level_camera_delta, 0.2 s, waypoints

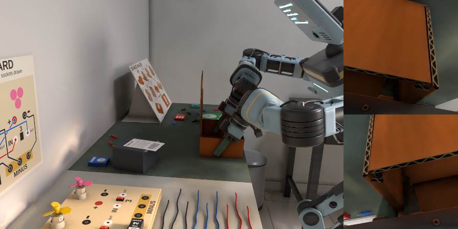R 190 416 1303, -53 85 6, -11 0 -99, 9. L 168 429 1079, -52 85 6, -11 0 -99, 9. Base. Camera 1232, 0 26 96, 100 -1 0

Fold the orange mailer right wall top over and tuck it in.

R500507501500500499499 L500500500500500501491 B500500500
